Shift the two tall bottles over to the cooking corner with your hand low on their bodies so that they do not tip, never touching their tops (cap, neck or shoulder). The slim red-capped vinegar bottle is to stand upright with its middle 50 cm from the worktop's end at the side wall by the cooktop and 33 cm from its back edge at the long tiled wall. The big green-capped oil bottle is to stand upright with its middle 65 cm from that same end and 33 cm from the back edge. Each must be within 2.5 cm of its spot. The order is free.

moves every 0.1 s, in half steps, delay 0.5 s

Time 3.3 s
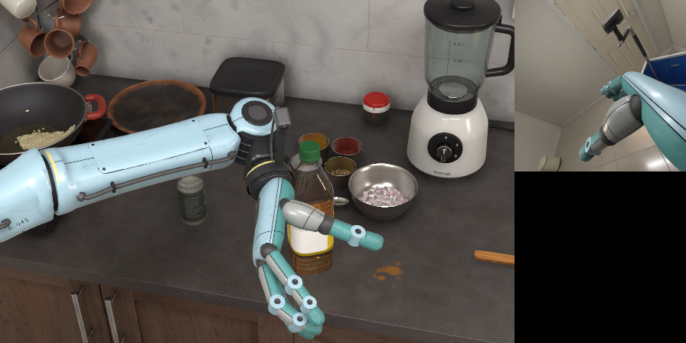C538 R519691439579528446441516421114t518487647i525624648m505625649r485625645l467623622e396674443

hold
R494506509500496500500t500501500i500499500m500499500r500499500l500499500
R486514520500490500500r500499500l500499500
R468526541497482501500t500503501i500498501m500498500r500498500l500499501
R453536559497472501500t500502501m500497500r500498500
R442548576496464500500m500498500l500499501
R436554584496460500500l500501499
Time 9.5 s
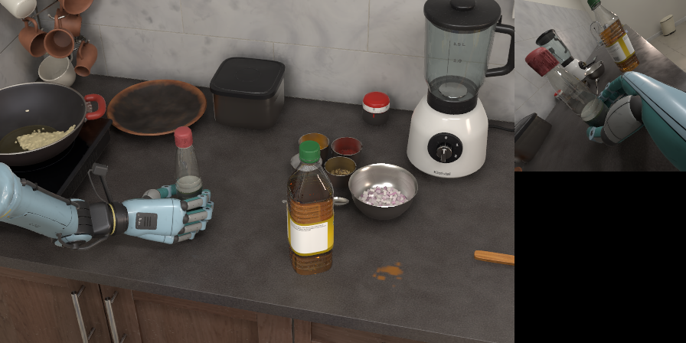C538 R454774584540535585591500458048t518522648i525587649m505588649r485585645l467584630e383682472

R500480500
R500482500
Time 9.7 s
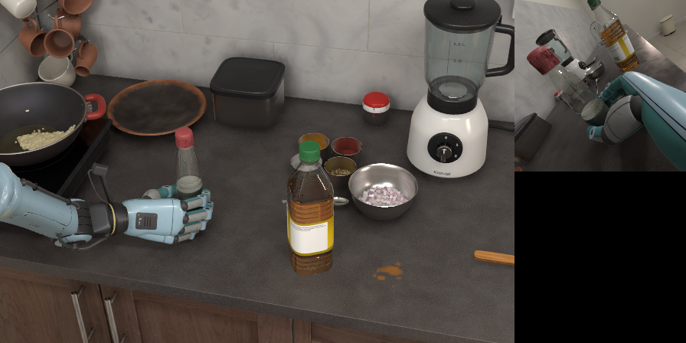C538 R454774584540535585591500458046t519523648i525587649m505587649r485585645l467585630e383682472

R500488500
hold
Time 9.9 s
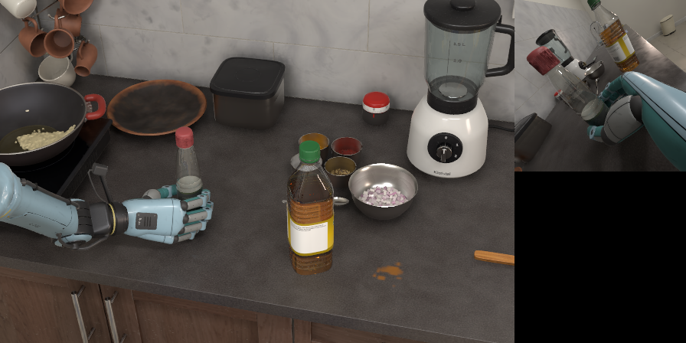C538 R454774584540535585591500458045t518523648i525586649m505587649r485585644l467584630e383682472

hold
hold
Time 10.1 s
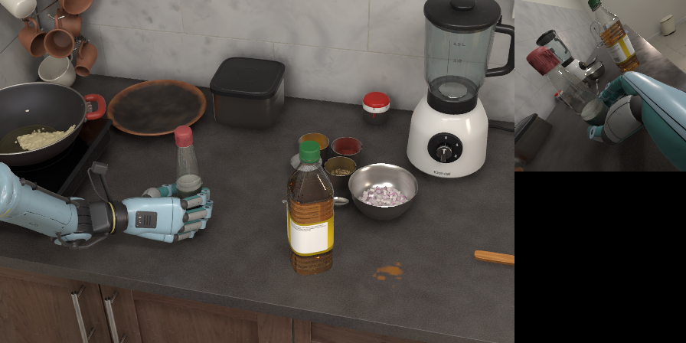C538 R454773584540535585591500458045t518523648i525586649m505587649r485585644l467583630e383682471

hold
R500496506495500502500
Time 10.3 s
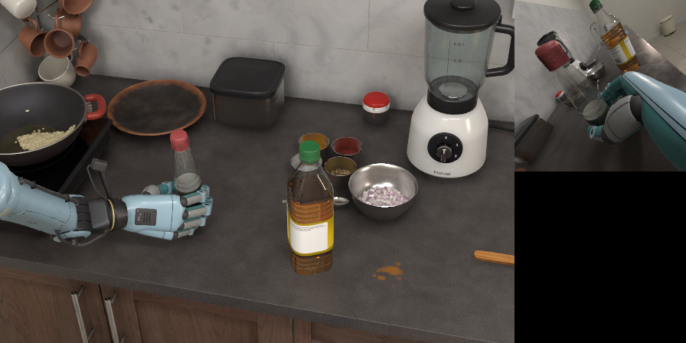C538 R454771584540535585591500458044t518524648i525585649m505587649r485584644l467583630e382682470

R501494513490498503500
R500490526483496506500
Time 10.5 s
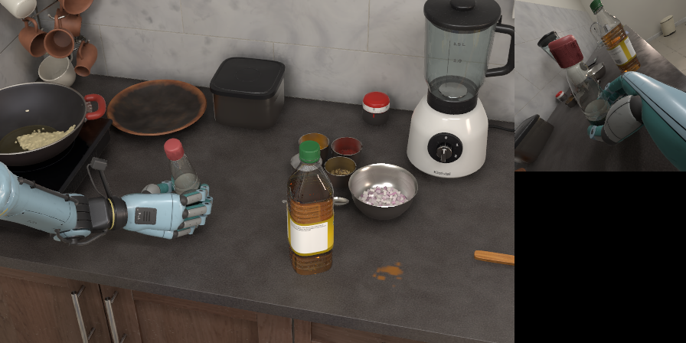C538 R454771584540535585591500458043t518525648i525585649m505587650r485584644l467583630e382681470

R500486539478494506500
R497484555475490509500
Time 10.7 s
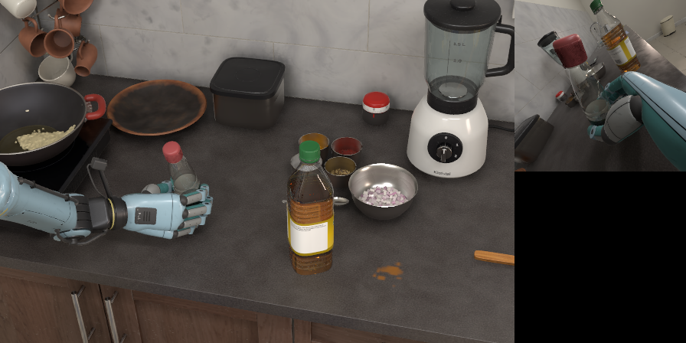C538 R454771584540535585591500458043t518525648i525585649m505587650r485583644l467583630e382681470

R495486567470488510500
R491488581470486510500
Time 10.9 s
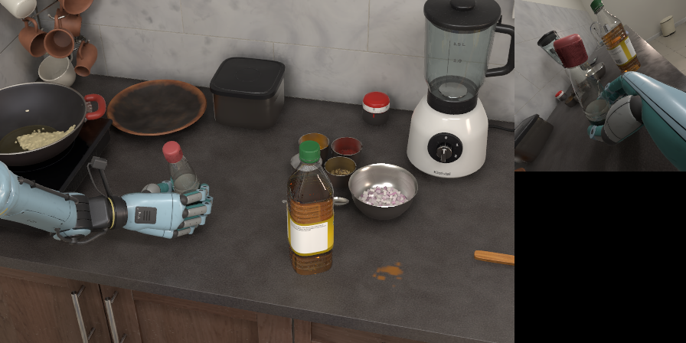C538 R454771584539536584591500458043t518525648i525585649m505587650r485583644l467583630e382681470

R487490592473482509500
R484494599478480506500
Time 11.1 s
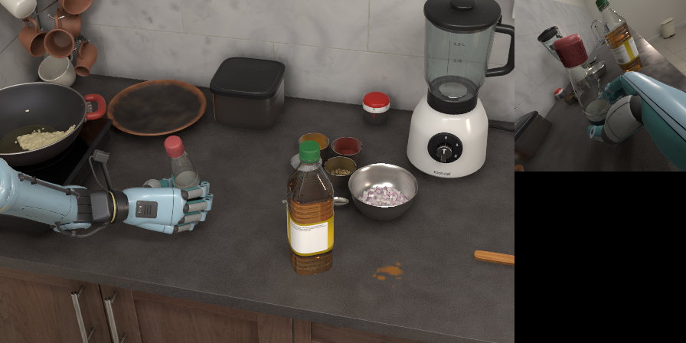C538 R454770587538541583591499459043t518525648i525585649m505587650r485583644l467583630e382681470

R483496601485480505500
R481500596490482503500
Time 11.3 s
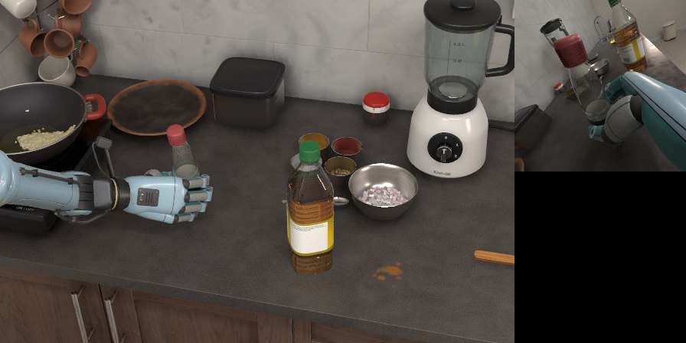C538 R454770590535547581592498461043t518525648i525585649m505587650r485583644l467583630e382681471

R481502591496482500500
R482504577498486499500
